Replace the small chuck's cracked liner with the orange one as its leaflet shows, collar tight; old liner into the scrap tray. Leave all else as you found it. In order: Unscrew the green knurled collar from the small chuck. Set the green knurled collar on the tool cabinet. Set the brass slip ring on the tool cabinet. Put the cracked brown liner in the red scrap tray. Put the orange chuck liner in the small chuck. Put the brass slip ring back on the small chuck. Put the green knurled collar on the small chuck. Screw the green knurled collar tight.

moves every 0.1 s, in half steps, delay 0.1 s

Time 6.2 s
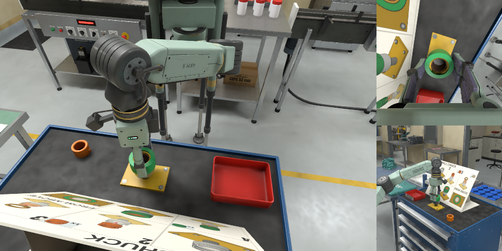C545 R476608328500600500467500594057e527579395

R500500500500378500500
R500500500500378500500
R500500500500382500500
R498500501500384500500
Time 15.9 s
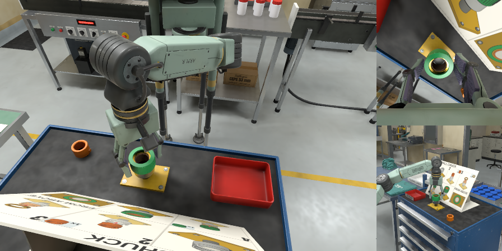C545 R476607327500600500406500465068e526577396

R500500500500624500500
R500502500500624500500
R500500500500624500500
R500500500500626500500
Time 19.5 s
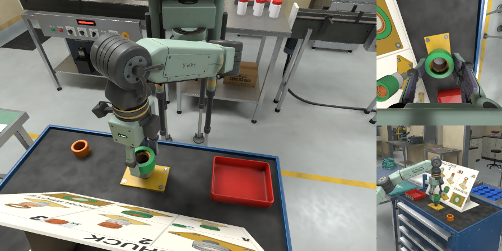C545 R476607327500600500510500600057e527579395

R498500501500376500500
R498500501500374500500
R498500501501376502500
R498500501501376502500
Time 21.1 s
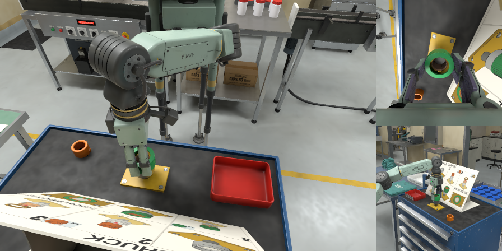C545 R476607328500600501529500404057e525571398

R499500498498462501511
R499500498500488500500
hold
hold
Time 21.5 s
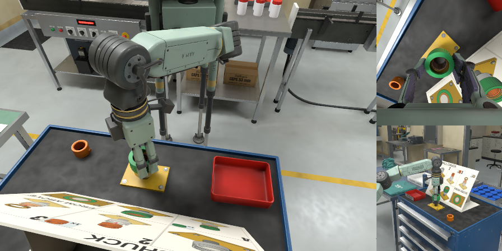C545 R476607327500600501554501416066e525571399

R503500500497508500500
R503500500497546500500
R500500500500588500500
R500502500502614499500
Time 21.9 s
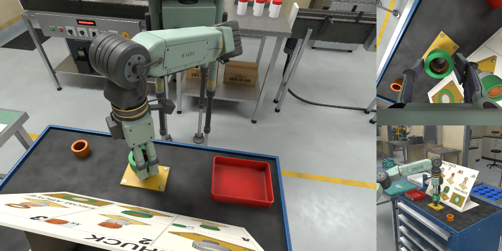C545 R476607327500600499543499410068e526571399

R500502500500618500500
R500500500500616500500
R500500500500618500500
R500500500500618500500
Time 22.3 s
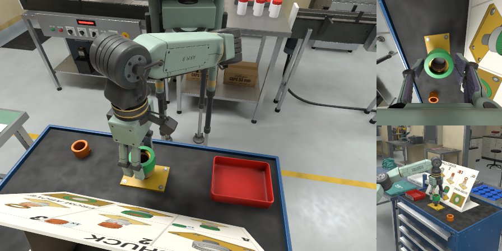C545 R476607327500600500453500412068e526575397

R500500500500616500500
R500500500499616498500
R500500500499618498500
R500500500500620500500
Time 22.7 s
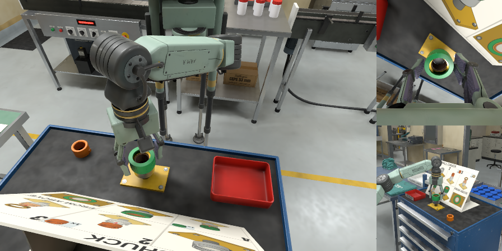C545 R476607327500600500403500476068e526578395

R500500500500616500500
R500500500500614500500
R498500501500614500500
R500500500500616500500
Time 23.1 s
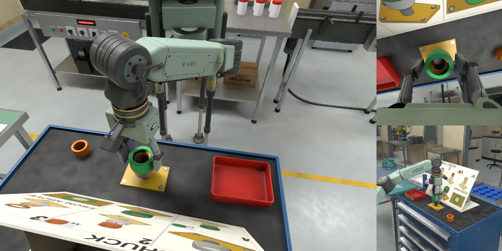C545 R476607327500600500418500557068e526580394

R500502500500616500500
R500500500500618500500
R500500500499616498500
R500500500500616500500
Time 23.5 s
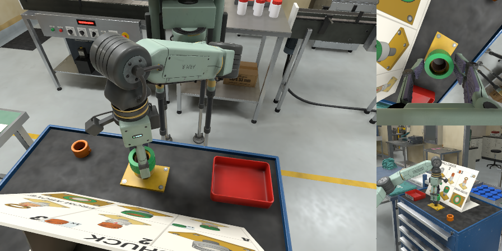C545 R476607327500600500487500599068e526582393

R500500500500608500478
R502500499500572500500
hold
R500500500
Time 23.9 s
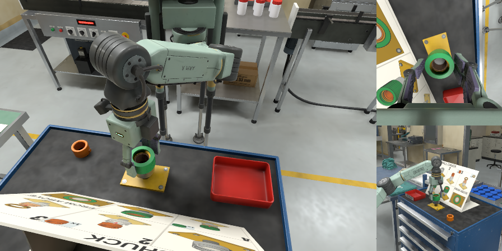C545 R476607327500600500547500589063e526583393

hold
hold
hold
hold
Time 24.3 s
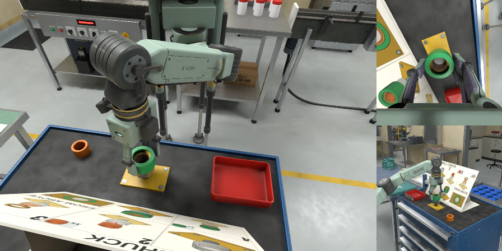C545 R476607327500600500548500588057e526583393

hold
hold
R500500500500452500500
R500500500500404500500
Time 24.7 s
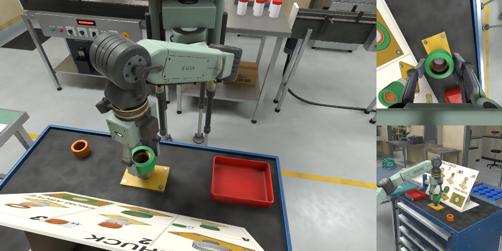C545 R476607327500600500538500593057e526583393

R500498500500380500500
R500498500500382500500
R500498500500378500500e501496502
R500498500500380500500
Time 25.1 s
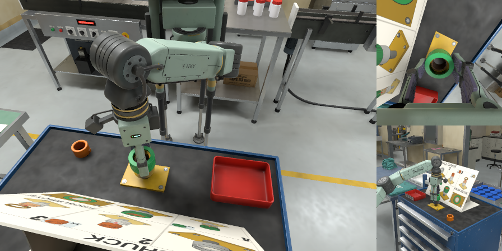C545 R476607328500600500454500589057e526581394

R498498501500380500500
R498496501500378500500
R498496501500378500500
R498496501500380500500
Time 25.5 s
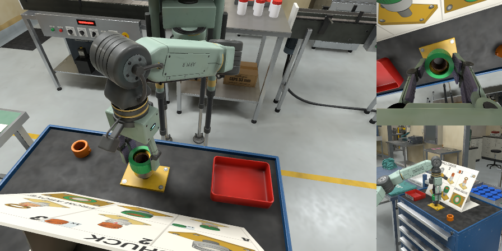C545 R476607328500600500403500522057e527579395

R498496501500378500500
R498496501500380500500
R499494498500380500500
R497494500500378500500
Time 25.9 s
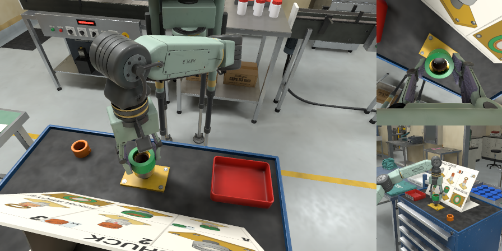C545 R476607328500600500414500449057e526577396

R499494498500378500500
R499494498500378500500
R499494498500380500500
R499492498500386500500
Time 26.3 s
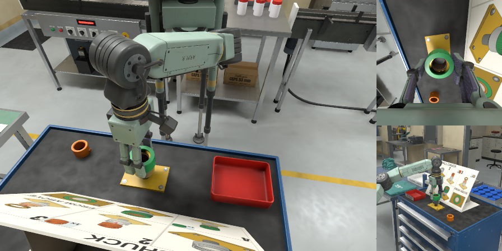C545 R476606327500600500494500400057e526573398

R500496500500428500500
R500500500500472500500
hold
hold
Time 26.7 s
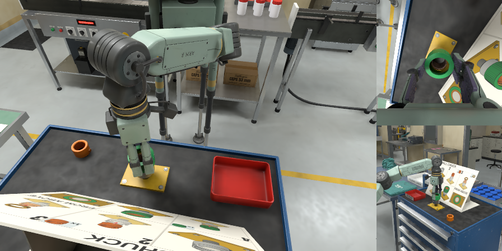C545 R476606327500600500527500404057e525571398

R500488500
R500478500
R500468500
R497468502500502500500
